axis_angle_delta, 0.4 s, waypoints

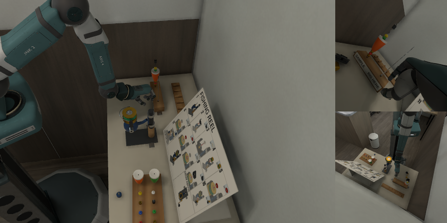R 575 -69 82, 30 -7 -95, 94 -13 31, 16, tips 15 23 125, 15 65 126, 6 44 74. Base. Camera 162 -751 973, 39 50 -77, 81 -58 4

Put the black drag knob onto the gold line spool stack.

position: 0.1 10.9 0.3; rotation: 0.12 -0.68 0.73 14.8; gripper: 0.5; thumb: 0.0 0.9 -0.1; index: 0.0 -0.7 -0.1; middle: -0.1 0.0 0.0
base: 0.0 0.0 0.0
